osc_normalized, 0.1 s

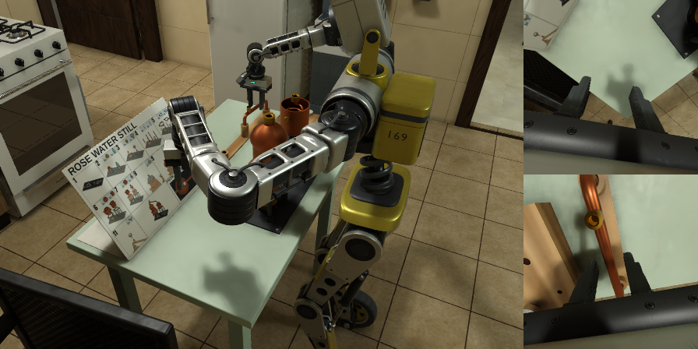R 490 -355 89, 0 0 -100, 100 -6 0, 36. L 380 300 232, 0 0 -100, -90 -44 0, 54. Base. Camera -114 1033 945, 30 -72 -62, -92 -39 0

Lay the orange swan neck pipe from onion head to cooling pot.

[0.000, 0.000, -0.023, 0.000, 0.000, 0.000, 0.35, 0.000, 0.000, 0.000, 0.000, 0.000, 0.000, 0.01, 0.000, 0.000, 0.000]
